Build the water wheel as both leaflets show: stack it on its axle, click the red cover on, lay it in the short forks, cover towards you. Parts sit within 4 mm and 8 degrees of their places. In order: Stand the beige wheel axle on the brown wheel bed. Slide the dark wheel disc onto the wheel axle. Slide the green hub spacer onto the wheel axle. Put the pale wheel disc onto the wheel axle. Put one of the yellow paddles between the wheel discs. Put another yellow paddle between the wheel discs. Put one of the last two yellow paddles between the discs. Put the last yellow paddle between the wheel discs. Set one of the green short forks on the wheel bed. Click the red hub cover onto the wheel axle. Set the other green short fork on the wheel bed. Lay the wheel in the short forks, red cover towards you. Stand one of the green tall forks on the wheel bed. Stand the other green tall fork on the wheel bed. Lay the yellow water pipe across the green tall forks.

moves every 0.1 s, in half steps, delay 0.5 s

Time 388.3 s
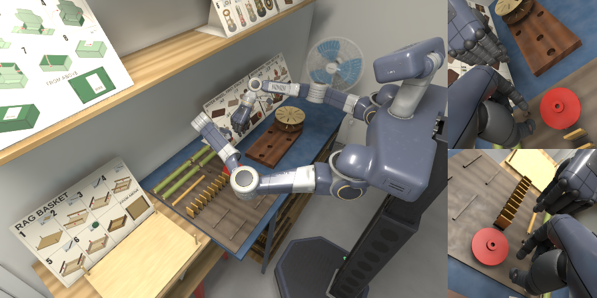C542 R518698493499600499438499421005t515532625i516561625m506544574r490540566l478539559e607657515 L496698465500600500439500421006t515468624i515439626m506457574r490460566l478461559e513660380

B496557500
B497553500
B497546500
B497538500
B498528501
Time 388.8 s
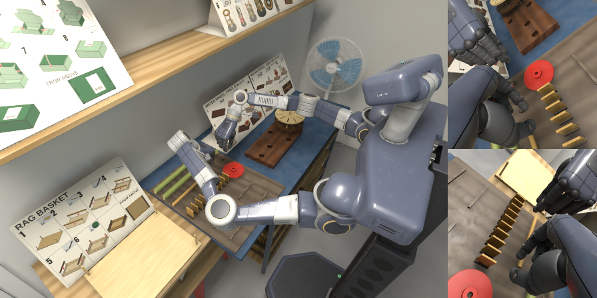C542 R499698465499600499438499421005t515532625i516561625m506544574r490540566l478539559e589657488 L478698438500600500439500421006t515468624i515439626m506457574r490460566l478461559e496660353

B499518500
B499508500
hold
hold
hold
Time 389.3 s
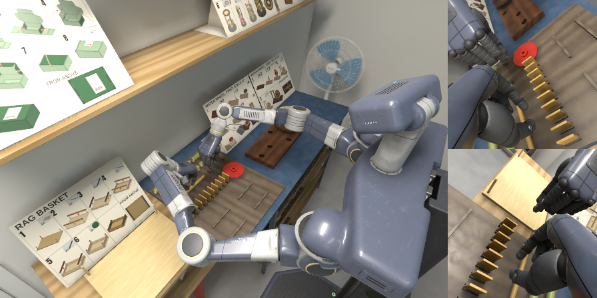C542 R483698442500600500438500421005t515532625i516561625m506544574r490540566l478539559e574657465 L462699414501600500439500421006t515468624i515439626m506457574r490460566l478461559e480660330

hold
hold
hold
hold
hold
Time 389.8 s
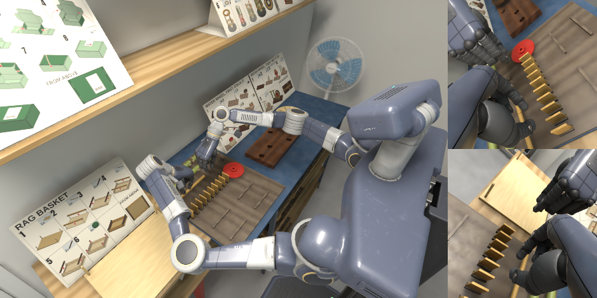C542 R481698438499600499438499421005t515532625i516561625m506544574r490540566l478539559e571657461 L460698411500600500439500421006t515468624i515439626m506457574r490460566l478461559e477660326

R504512500 L504510500
R504528498 L502528499
R501552497 L501554497
R499574498 L501574497
R501584497e496538486 L500582500e509534505
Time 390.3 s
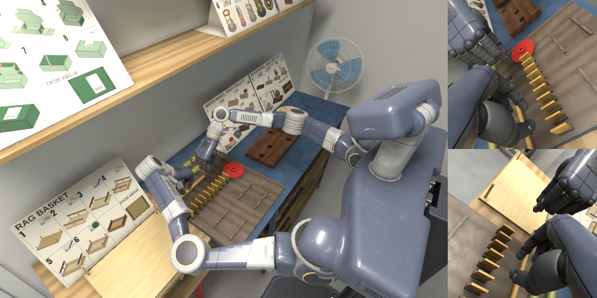C542 R481698438500600500438499421005t515532625i516561625m506544574r490540566l478539559e571657461 L459698410500600500439500421006t515468624i515439626m506457574r490460566l478461559e477660326

R501580497e496534486 L500578500
R501558497 L502558499
R503536496 L504534498
R504516498 L504514498
hold
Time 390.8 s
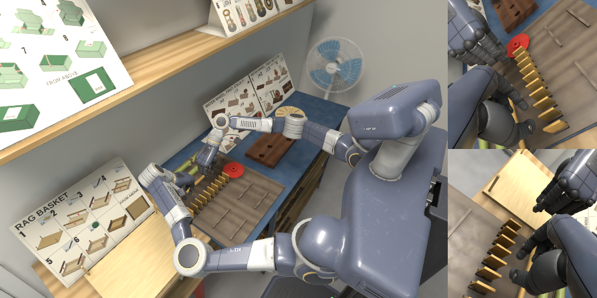C542 R481709438500600499438499421005t515532625i516561625m506544574r490540566l478539559e571663459 L459710410500600500439500421006t515468624i515439626m506457574r490460566l478461559e479666326

hold
hold
hold
hold
L502496499
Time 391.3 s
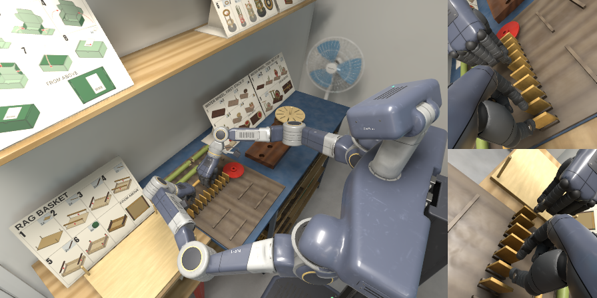C542 R481724437500600499438499421005t515532625i516561625m506544574r490540566l478539559e571670457 L459724410500600500439500421006t515468624i515439626m506457574r490460566l478461559e480672326

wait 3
R504506498 L504508498
R504516498502500499500 L504518498500502500500
R502526499 L504526498
R502528499 L502528499
R501524497 L502524499501500502500
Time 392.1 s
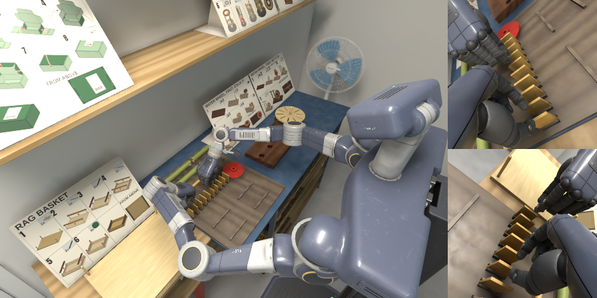C542 R481724438500600500438499421005t515532625i516561625m506544574r490540566l478539559e571670457 L459723410500600500439500421006t515468624i515439626m506457574r490460566l478461559e480672326

R502518499 L504518498
R504508498 L504510498
hold
hold
Rt500505500i500497500 Lt500496500i501505500
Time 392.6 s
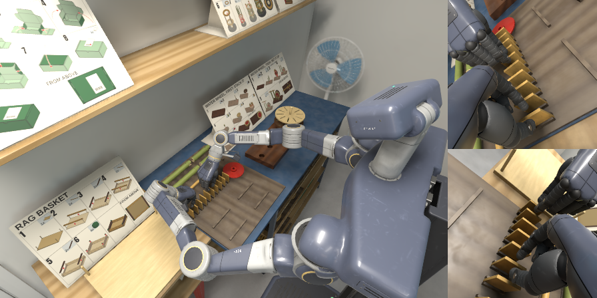C542 R481730438500600500438500421005t515532625i516561625m506544574r490540566l478539559e571672456 L459730410500600500438500421006t515468624i515439626m506457574r490460566l478461559e481674328

Rt500506500i500496500 Lt500495500i501506500
Rt500506500i500496500 Lt500495500i501506500
Rt500505500i501496500 Lt500496500i501507499
Rt500505500i501496500 Lt500496500
Rt500502499i500498500 Lt500499499i500502499
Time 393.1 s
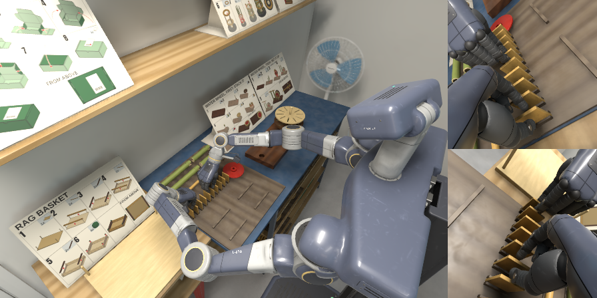C542 R481732437500600500438500421005t515532625i516561625m506544574r490540566l478539559e571673455 L459732410500600500438500421005t515468624i515439626m506457574r490460566l478461559e482676328

Rt500505498i500496498m500500499r500500499 Lt500496498i500504498m500500499r500500499l501500499
Rm500500497r500500497l501500498 Lm500500497r500500497l501500498
Rt501506498i501495498 Lt501495499i501505499l501500497
Ri501495499m500500497r500500497l501500497 L504498498m500500497r500500497
Rm500500497r500501498
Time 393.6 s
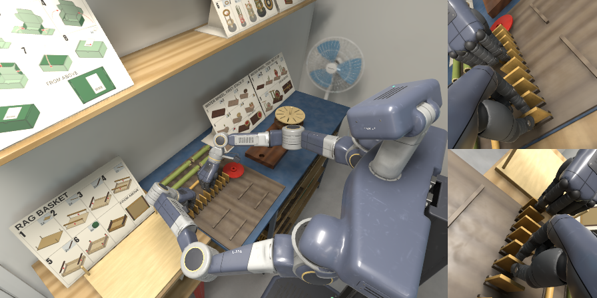C542 R480731437500600500438500421000t515539625i516557626m506544574r490540566l478539559e571673455 L459732410500600500438500422000t515463625i517446626m506457574r490460566l478461559e482675328

Rt500505499m500500497r500501498l500501498 Lt500496499m500500498r500499498l500499499
hold
L502496499
R504488498 L502486499
R504474498 L504472498
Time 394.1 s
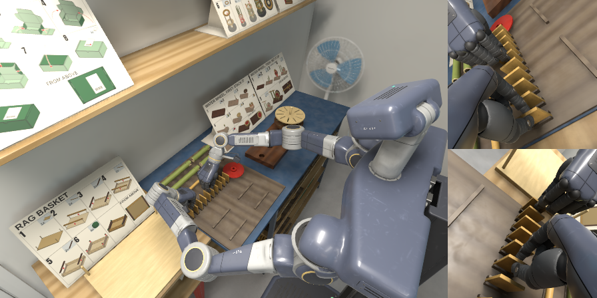C542 R480732437500600500438500421000t515540624i516556626m506544571r490540562l479539556e571673455 L459732410500600500438500422000t515463624i517446626m506456570r491460562l479461556e482676328

R502456499e494476507 L504456498
R502442499e498468510 L504442498
R504422500500502500500e500462513 L506422495500498500500e487464491
R508410503500508500500e507460519 L515408489500496500500e486460480
R518424509500520500500 L531410472500490500500e489472454
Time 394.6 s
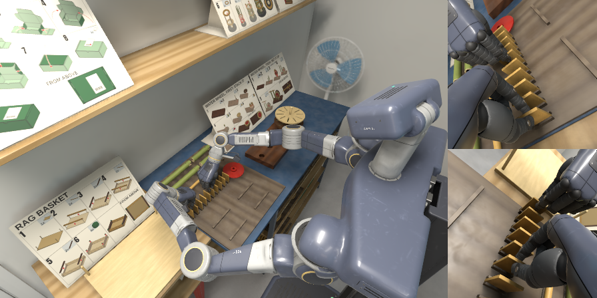C542 R481730437500600500438500421000t515540625i516556626m506544568r490541561l479540555e571673455 L459730410500600500438500422000t515463624i517446626m506456569r491459561l479460555e482675327

R527448514500530500500 L547422455499484498500e494484432
R530466517500534500500 L557432444499480498500
R530474517500534500500 L560438440500478500500
R530478517498534501500 L557444444500480500500
R528478518498536501500 L552450451499482498500e509486445
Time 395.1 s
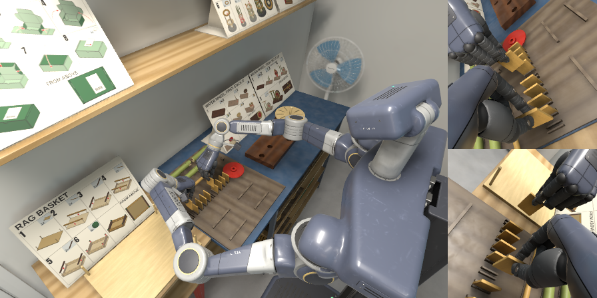C542 R481711438500600501435500424000t515540625i516556626m506544568r490541561l479540555e572664460 L461710408499600500440500420000t515463624i517446626m506456569r491459561l479460555e479668323

R528478518500536500500 L538464464499488498500e507484459
R528478518500534500500 L523478478499492498500
R528478518499534498500e536474514 L511490490
R528478518499536498500t502505498e530468512
R527478516500536500500
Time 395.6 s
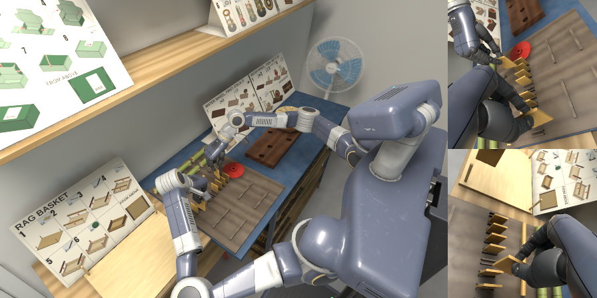C542 R489702443500600500414500450000t515540625i516556626m506544568r490541561l479540555e585660468 L476692393499600500456500410000t515463624i517446626m506456569r491459561l479460555e480665302

R527476516500534500500
R530476517500534500500
R530478517500536500500
R528478518502536499500e517470503
R527478516502536499500e519468502 Lt501495499m500500499l500500499
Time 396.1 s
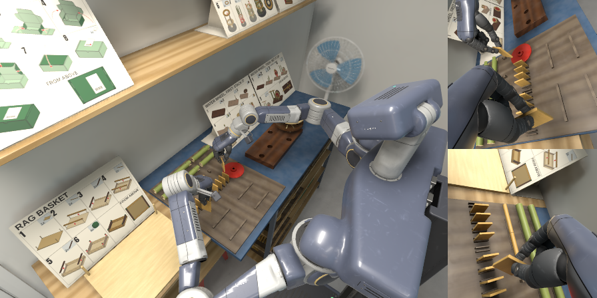C542 R496696448500600500402500482000t515540625i516556626m506544568r490541561l479540555e596654473 L480688389500600500461500408000t515463624i517446626m506456569r491459561l479460555e481663295

R525480515500532500500e516472501
R524482513499528498500
R518484509500522500500
R512492506500512500500
R505494502500506500500
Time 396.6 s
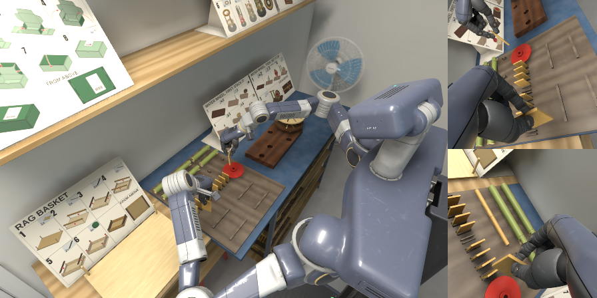C542 R504690453500600501401500516000t516540624i516556626m506544568r490541561l479540555e604646475 L480688389500600500461500408000t515463624i517446626m506456569r491459561l479460555e481662295

hold
hold
hold
hold
B500496500
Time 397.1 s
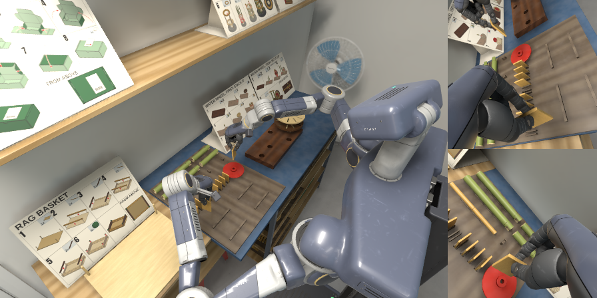C542 R508687456500600500407500536000t516540624i516556626m506544568r490541561l479540555e607641475 L480688389500600500461500408000t515462624i517446626m506456568r491459561l479460555e481663295

B500490500
L505498502 B500483500
R507500506 B500475499
B500468499
B500462499
B500457499
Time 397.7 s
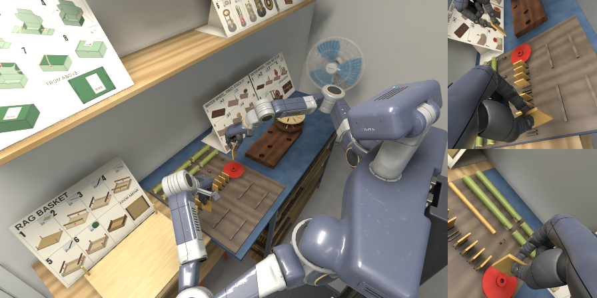C542 R508687456500600500407500536000t516540624i516556626m506544568r490541561l479540555e607641475 L480688389500600500461500408000t515462624i517446626m506456568r491459561l479460555e481663296

B500452499
Lt502496499 B500447499
B500442499
B500439499
B501436499
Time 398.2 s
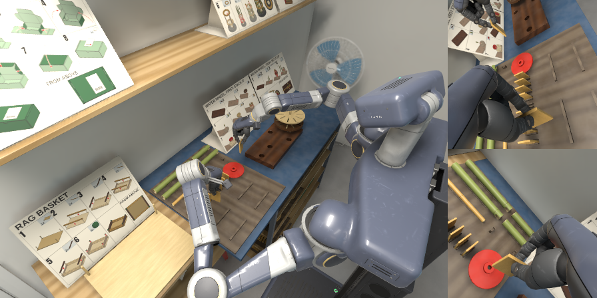C542 R518687469500600500407500536000t516540624i516556626m506544568r490541561l479540555e617641487 L490688402500600500461500408000t515462624i517446626m506456568r491459561l479460555e490663308

B501434498
Rt500505499i501494498 B500432498
B500432499
B500432499
B500432498
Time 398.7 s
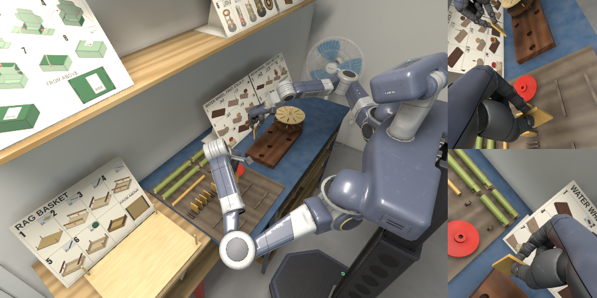C542 R537687493500600500407500537000t516540624i516556626m506544568r490541561l479540555e636641511 L509688426500600500461500408000t516463625i517446626m506456568r491459561l479460555e509663332

B500434498
B500436499
B500439499
B500443499
B500448499
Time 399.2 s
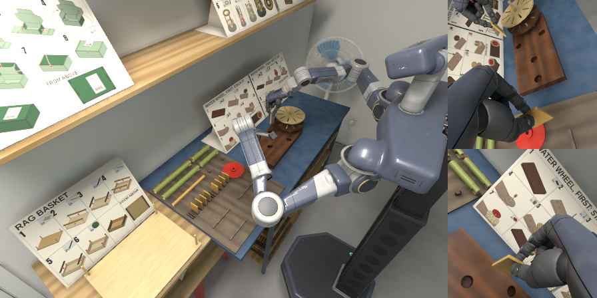C542 R561687524500600500407500537000t515540625i517556625m506544568r490541561l479540555e660641541 L533688457500600500460500408000t516463625i517446626m506456568r491459561l479460555e532663363

B500453499
B500458499
B500464499
B500470499
B500477500
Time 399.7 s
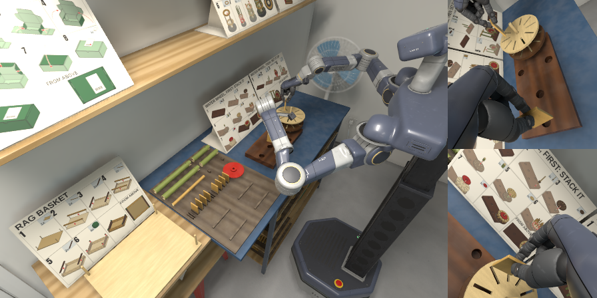C542 R584687552500600500407500538000t515540625i517556625m506544568r490541561l479540555e683641568 L555688485500600500460500409000t516463625i517446626m506456568r491459561l479460555e554663391

B500484500
B500491500
hold
hold
hold
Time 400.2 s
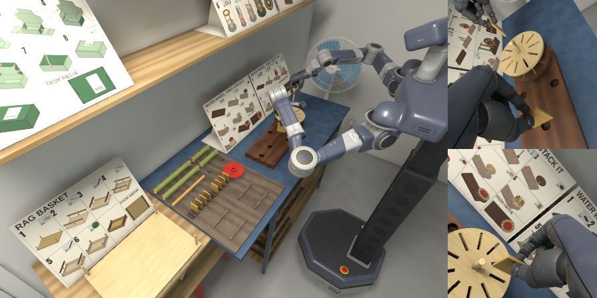C542 R598687570500600500408500538000t515540625i517556625m506544568r490541561l479540555e697641586 L569688503500600500459500409000t516463625i517446626m506456568r491459561l479460555e567663409

hold
hold
R504512503
R501528502501502502500
R499550503503504505500
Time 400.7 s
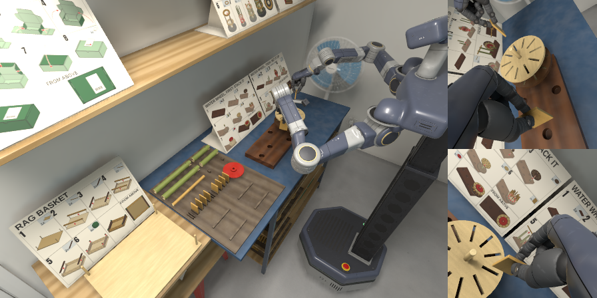C542 R601687573500600500408500538000t515540625i517556625m506544568r490541561l479540555e700641589 L572688506500600500459500409000t516463625i517446626m506456568r491459561l479460555e570663412

R498564505503504505500 Lt500495498
R500556504500504504500e501528502
R500536504502504504500
R501516502
hold
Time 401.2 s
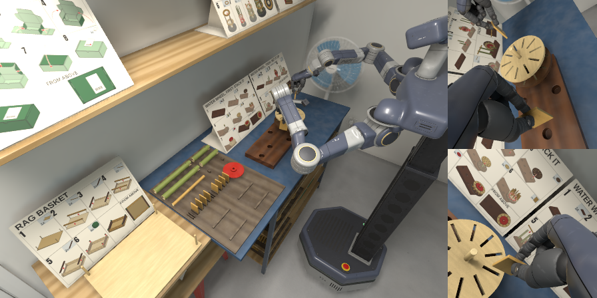C542 R601690573500600500408500539000t515540625i517556625m506544568r490541561l479540555e700643590 L572688506500600500459500409000t516463625i517446626m506456568r491459561l479460555e570663412

hold
hold
hold
R501506497
R500510496
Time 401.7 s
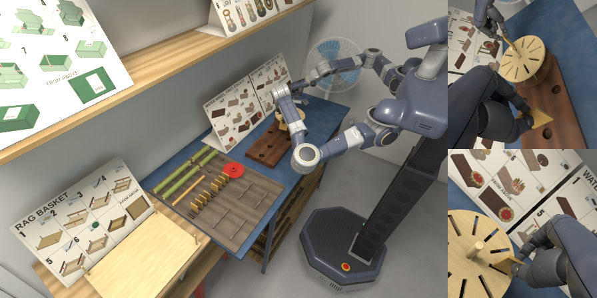C542 R600702575496600502409496542000t515540625i517556625m506544568r490541561l479540555e701649590 L572688506500600500459500409000t515462624i517446626m506456568r491459561l479460555e570663412

R501510497
R502508499
R504506498
hold
R502498499
hold
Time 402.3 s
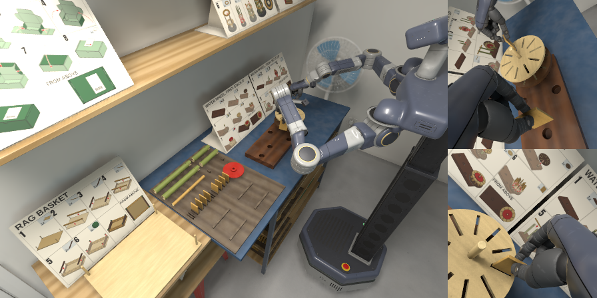C542 R599704574496600502409496542000t515540625i517556625m506544568r490541561l479540555e700650590 L572688506500600500459500409000t515462624i517446626m506456568r491459561l479460555e570663412

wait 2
R502508499t502506498i500495498
R501518497
R501528497
R504532498501502502500
R503528496
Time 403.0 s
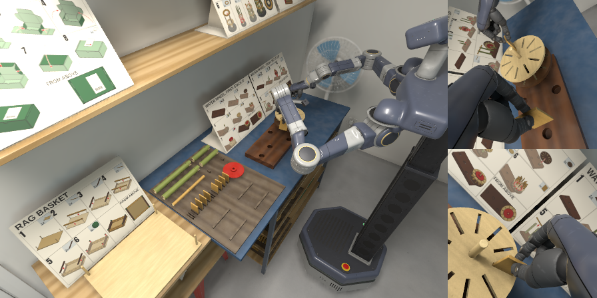C542 R599705574496600502409496542000t515540625i517556625m506544568r490541561l479540555e700651590 L572688506500600500459500409000t515462624i517446626m506456568r491459561l479460555e570663412

R501520497
R502510499
hold
R502500499
hold
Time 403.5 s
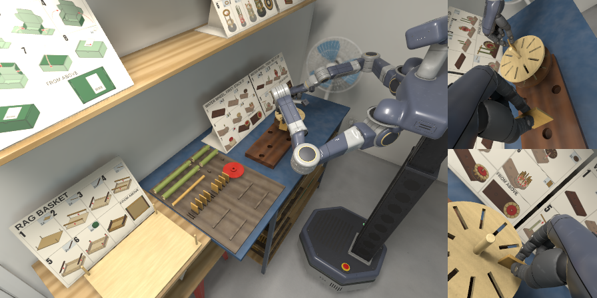C542 R599711574496600502409495542000t516540625i516556625m506544568r490541561l479540555e700655589 L572688506500600500459500409000t515462624i517446626m506456568r491459561l479460555e570663412

hold
hold
Rt500503499i500498499
Rt500501500i500499500
R504492498t500498500i500501500e498490501 L504498503500498500500
R504480498t501497500i500503500e498486501 L504500509500494500500
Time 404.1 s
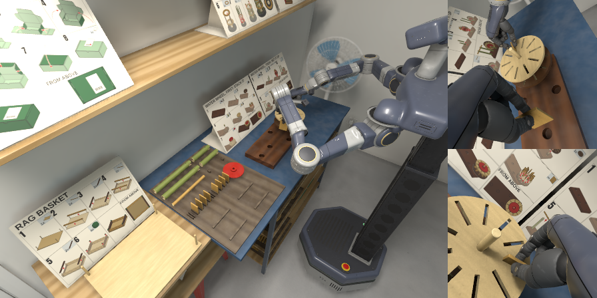C542 R599714574496600502410495542000t516540625i516556625m506544568r490541561l479540555e700657589 L572688506500600500459500409000t515462624i517446626m506456568r491459561l479460555e570663412

R502460499t500496500i499504500e499474503 L508500521500486500500
R503436501500498500500t500494500i499505500m500500502r500500501l500500501e501466502 L510500535502478499500
R513432505500490500500i500502500r500500502l500500502e517464503 L513500547502472499500
R531450514499478498500i500501500m500500502r500499503 L514502553502466499500
R543472520499470498500m500500502r500499503l500500502 L515502555501464497500
R547486524499466498500m500500502r500500502 L516498557502464499500
R549496523499466498500m500500502r500500502l500500501 L516500557502464499500e491472542
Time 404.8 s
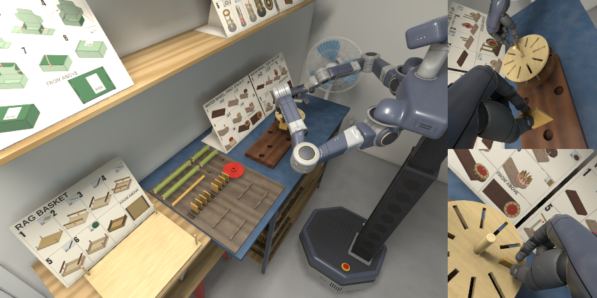C542 R599709574495600503410495542000t516537625i516559625m506544568r490541561l479540555e700653590 L572688509500600500465500406000t515462624i517446626m506456568r491459561l479460555e570662413

R547496524500466500500m500500502 L515502555502464499500e493474545
R546496522499466498500l500499501 L512502554502464499500e495480555
R546498522499466498500m500500501 L514502553501464497500e498484561
R546498522501464497500 L514500553501464497500t501496499e501484562
R546496522502464499500l501500501 L515500555502464499500e504484564
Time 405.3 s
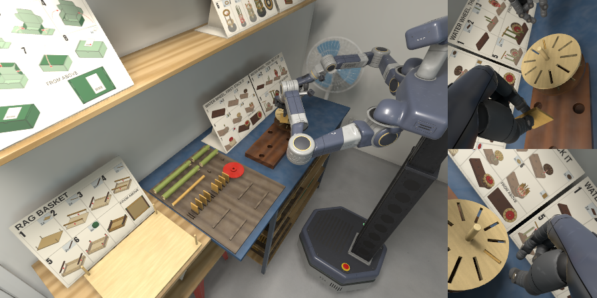C542 R608698578497600501403496522005t516532625i516561625m507544572r490540565l478540558e712649590 L575689524502600501495501400000t515462624i517446626m506456568r491459561l479460555e567659422

R546498522499464498500 L515502555502466499500e508484567
R546498522499466498500 L512502554502466499500e512484572
R546496522501466497500 L510520544502470499500
R546494522501464497500 L509548529502480499500
R544494519502466499500 L506558513500488500500
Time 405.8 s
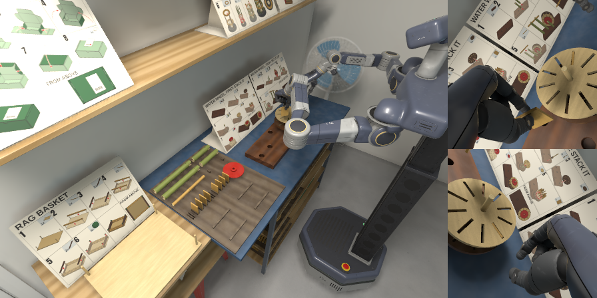C542 R620697585498600500401498489005t516532625i516561625m507544574r490540566l478539559e725654588 L579690540504600502530501405000t515462624i517446626m506456568r491459561l479460555e566652438

R540498514502470499500e500498500 L501546502
R532498511499476498500 L500524496
R521498508499484498500 L500508496
R510498502501490497500
hold
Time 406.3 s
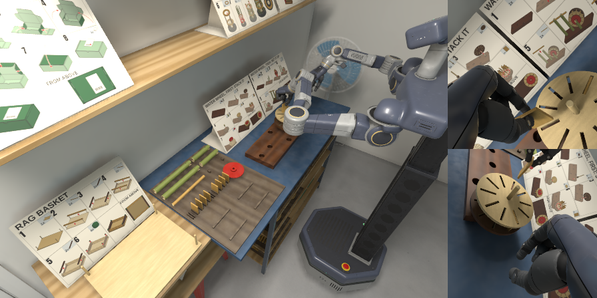C542 R633696593499600500410499457005t516532625i516561625m507544574r490540566l479540560e729659586 L582695553504600504555501417000t515463624i517446626m506456568r491459561l479460555e569652454

R501498497500500500500
hold
hold
hold
hold
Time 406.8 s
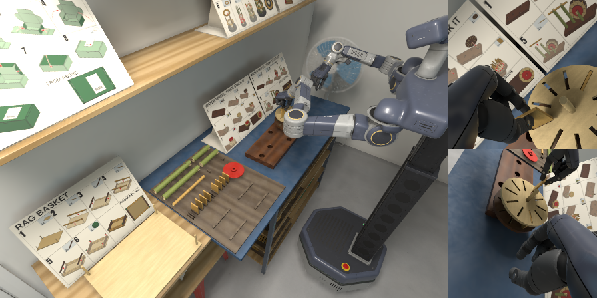C542 R641696596499600500420499440005t516532625i516561625m507544574r490540566l479540560e729659586 L582702554503600504557502418000t515463624i517446626m506456568r491459561l479460555e569655455

R497498495 L499500494
hold
hold
hold
L501498497501500502500
L501500497502498504500
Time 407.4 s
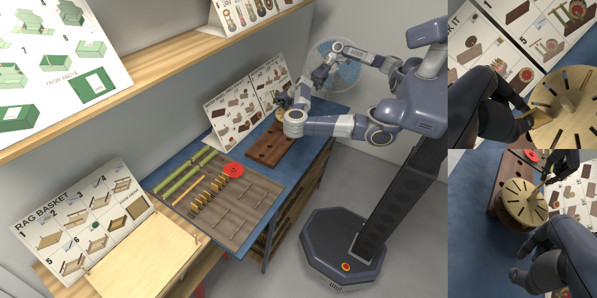C542 R641696596499600500420499440005t516532625i516561625m507544574r490540566l479540560e729659586 L582702554503600504557501418000t515463624i517446626m506456568r491459561l479460555e569655455

L500502496503498507500
L502502495504498509500
L501504497503498507500e500498500
L501506497503498505500e501498502
L501508497e500502500
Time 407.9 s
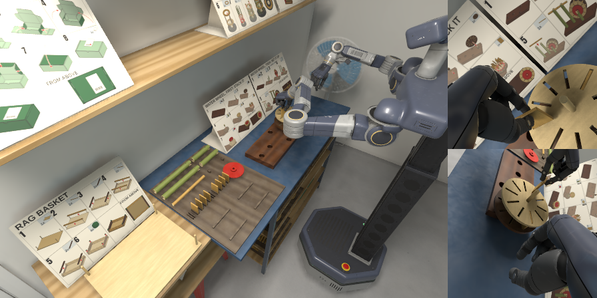C542 R640696596499600500420499440005t516532625i516561625m507544574r490540566l479540560e729659586 L582702554503600505557502418000t515463624i517446626m506456568r491459561l479460555e569655454

L501508497
hold
hold
hold
L500508496
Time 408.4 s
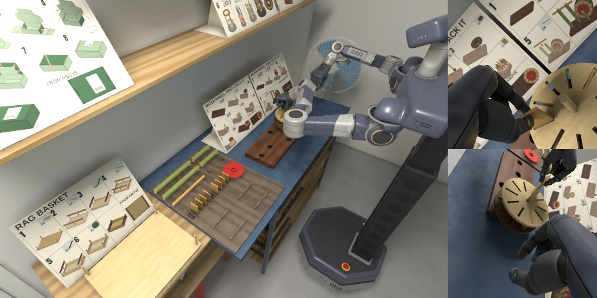C542 R640696596499600500420499440005t516532625i516561625m507544574r490540566l479540560e729658586 L582704554496600507558508419000t515463624i517446626m506456568r491459561l479460555e569655454

L501518497
L501526497
L501530497499500503500
L500526496
L500520496
L501510497
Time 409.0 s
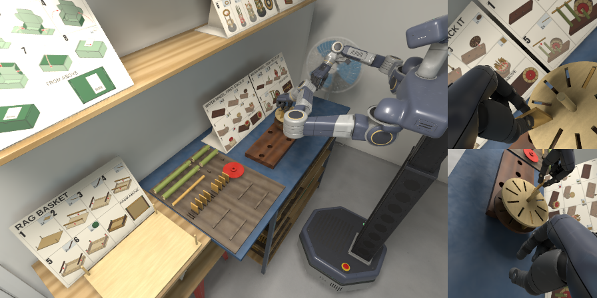C542 R640696596499600500420499440005t516532625i516561625m507544574r490540566l479540560e729659586 L582706554496600507558508419000t515463624i517446626m506456568r491459561l479460555e569656454

L501502497
hold
hold
Lt501497499i500503499
Lt500499500i500501500
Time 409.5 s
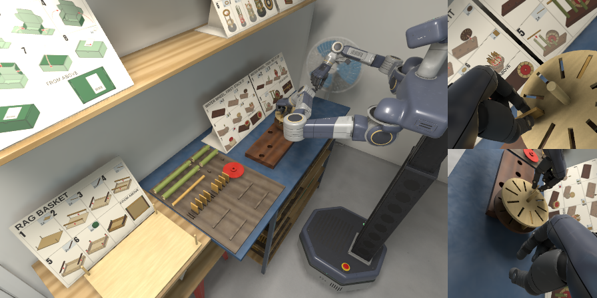C542 R640696596499600500420499440005t516532625i516561625m507544574r490540566l479540560e729659586 L582713553495600507558508419000t515463624i517446626m506456568r491459561l479460555e570660455

L501496497t500501500i500499500
L501484497t500502500i500498500e497490499
L501468497t500503500i500497500e496478502
L498442496t500504500i499496500e496468500
R498498496 L497426493500504500500i499494500m500500502r500500502l500500502e494464492
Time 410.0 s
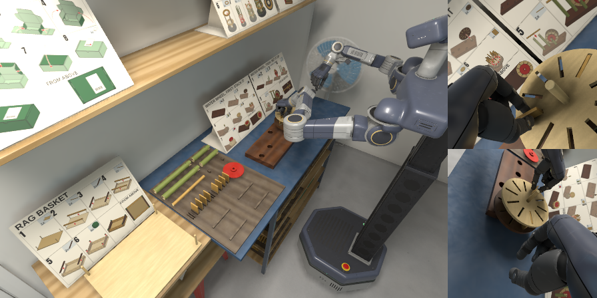C542 R640696596499600500420499440005t516532625i516561625m507544574r490540566l479540560e729659586 L582713554495600507558508419000t515463624i516446626m506456568r491459561l479460555e570661455

R491500491 L486442485499518498500t500501500m500501503l500501503e491470476
R479500483500498500500 L475470476497530499500m500501504r499500503l500501504
R456498472500494500500e463494511 L469488473498536501500m500500502
R437498461502494499500e449490513 L467494472498536501500m500500502r500500502
R427502453502492499500e434494514 L467500473497536499500i500500499m500499502r500500502
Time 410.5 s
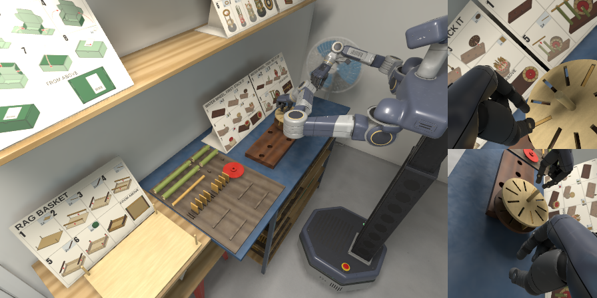C542 R640696596499600500420499440005t516532625i516561625m507544574r490540566l479540560e729659586 L582704553495600507558509419002t515467624i516442626m506456568r491459561l479460555e569656455

R420502449500492500500e424496512 L472500473497536499500
R418500448500492500500e424494507 L472498473499536498500
R417500446501492502500e419496503 L472498473500536500500
R418502448501492502500e415496498 L471500472498538501500
R418502448501492502500e412496493 L471500472496538502500
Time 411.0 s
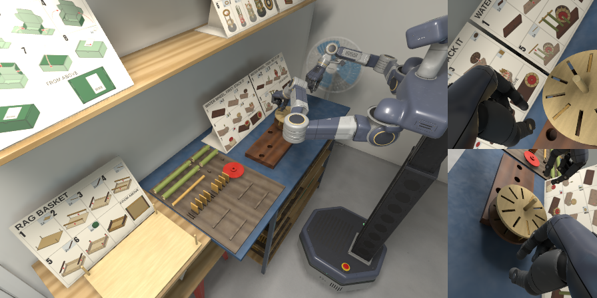C542 R629696589500600500423500436005t516532625i516561625m507544574r490540566l479540560e722658588 L574698547497600506531506405004t515467624i516438626m506457573r490459565l478461559e567652443

R418500448501490502500e407496487 L472500473496536502500
R418500448501490502500e406492480 L473498475497536499500
R418500448500492500500 L472498473497538499500
R420500449500492500500 L472500473498538501500
R427500453501492502500 L473500475498536501500
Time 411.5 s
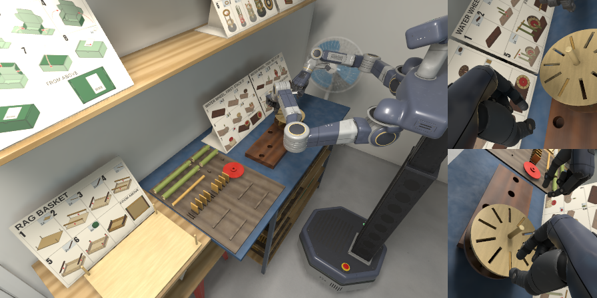C542 R606697575500600500428500430005t516532625i516561625m507544574r490540566l479540560e700656589 L566698540499600505497504400005t515467624i516439625m506456574r490459566l478461559e566656435

R436500458501494502500 L473498475496536502500
R455500470501496502500e448490469 L475498476496534502500
R474500483 L479498479498530501500
R492498493501498502500 L487498486498522501500
R501498497 L492498493498514501500
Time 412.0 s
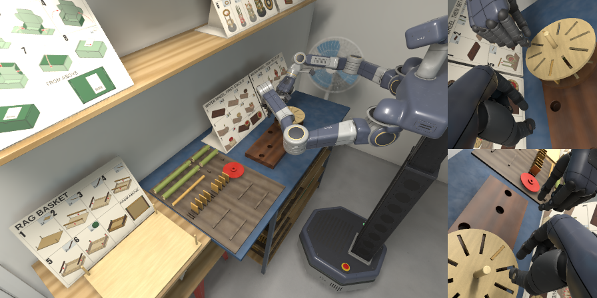C542 R582698561501600500435500424005t516532625i516561625m507544574r490540566l479540560e675655583 L558698533500600503462503407005t515467624i516439625m506456574r490459566l478461559e567660436

L498498496
hold
hold
hold
hold
